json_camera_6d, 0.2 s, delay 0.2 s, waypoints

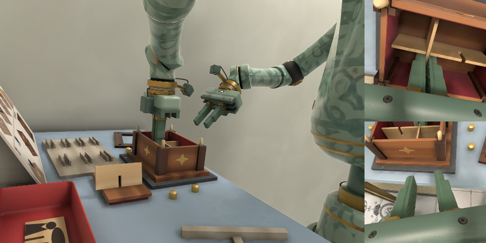R 57 1 766, -60 66 -45, -71 -19 67, 26. L -60 54 664, -10 98 18, 49 21 -85, 3. Base. Camera 231, 9 -98 -18
{"right": {"position": [0.057, 0.001, 0.766], "rotation": [-0.357, -0.727, -0.586, -0.712, -0.194, 0.675], "gripper": 0.026}, "left": {"position": [-0.060, 0.054, 0.664], "rotation": [0.865, -0.010, 0.501, 0.492, 0.208, -0.845], "gripper": 0.003}, "base": [0.000, 0.000, 0.000]}

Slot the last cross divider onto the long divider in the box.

{"right": {"position": [0.056, 0.001, 0.765], "rotation": [-0.358, -0.727, -0.586, -0.712, -0.193, 0.675], "gripper": 0.026}, "left": {"position": [-0.061, 0.058, 0.664], "rotation": [0.863, -0.009, 0.505, 0.496, 0.209, -0.843], "gripper": 0.014}, "base": [0.000, -0.001, 0.001]}
